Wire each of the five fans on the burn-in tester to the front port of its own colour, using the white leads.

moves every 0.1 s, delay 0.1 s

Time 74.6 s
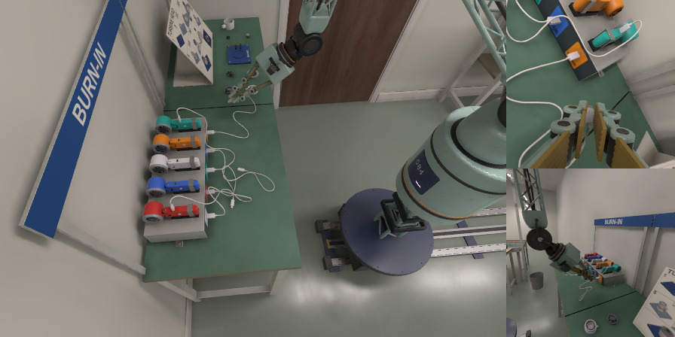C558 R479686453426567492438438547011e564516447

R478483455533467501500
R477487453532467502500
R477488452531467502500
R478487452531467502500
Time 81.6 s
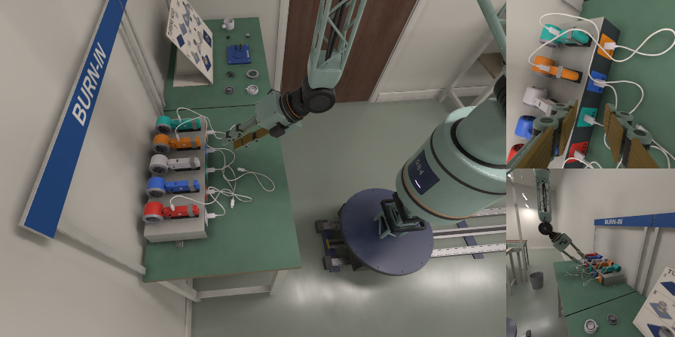C558 R480683393428569505568569525042e550507388

R519525490532477500500
R518528490533477499500
R517531491534477498500
R514529493531480498500
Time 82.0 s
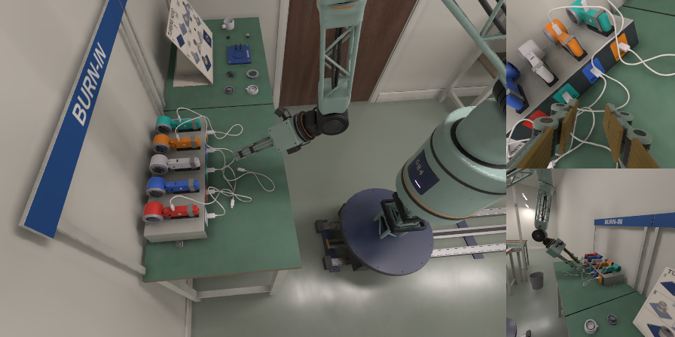C558 R489694389425566511550546573042e539521380

R511523494524485498500
R507514496515491499500
R503506499506496499500
hold
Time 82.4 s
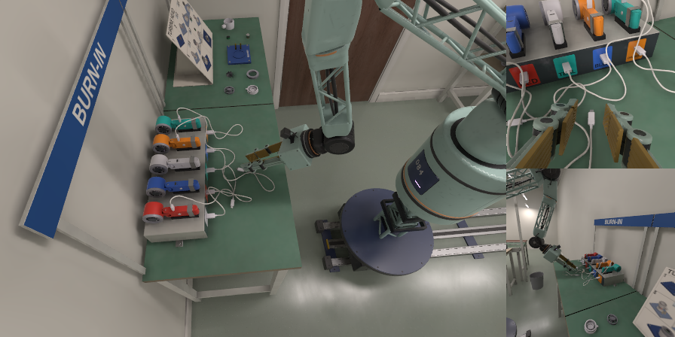C558 R494703386424563516531514594042e529536373

R500500500500500500500
hold
hold
R497504501500500500478
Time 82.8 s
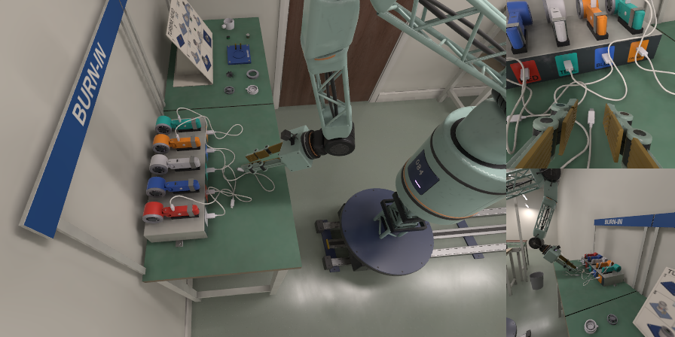C558 R494704386424563516530512595042e529536372

R494509502
R490514503501499499500
R488516503502498499500
R490517502503498500500
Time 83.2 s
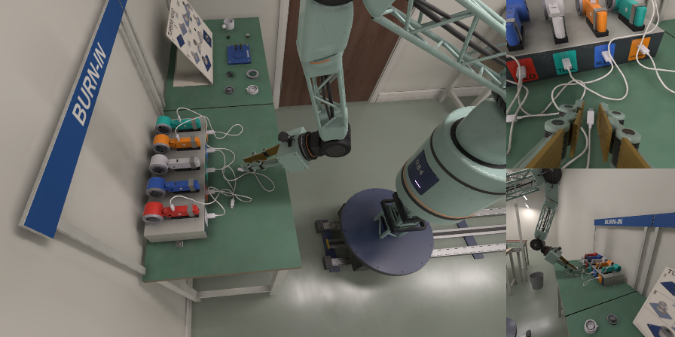C558 R491707387424563516529511595020e527540373

R495515501503498500500
R498510500502498500500
R500507500
hold
